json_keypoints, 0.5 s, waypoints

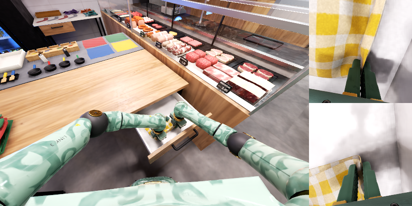R 467 -179 670, 0 0 -100, -87 -49 0, 10. L 396 -44 669, -1 0 -100, -86 -51 1, 4. Base. Head -4 52. Camera 147 -6 1351, 62 -4 -78, -7 -100 0
{"right": {"points": [467.5, -179.2, 790.1, 480.4, -172.1, 670.1, 454.0, -186.8, 670.2]}, "left": {"points": [396.8, -44.0, 788.7, 385.7, -50.5, 668.8, 406.0, -38.5, 668.6]}, "base": [0.0, 0.0, 0.000], "head": [-0.071, 0.901]}

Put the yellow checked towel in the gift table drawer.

{"right": {"points": [471.8, -178.4, 789.3, 487.5, -169.1, 667.4, 439.2, -196.5, 671.9]}, "left": {"points": [399.4, -41.3, 788.8, 367.1, -59.6, 671.5, 413.7, -32.8, 666.9]}, "base": [0.0, 0.2, 0.000]}
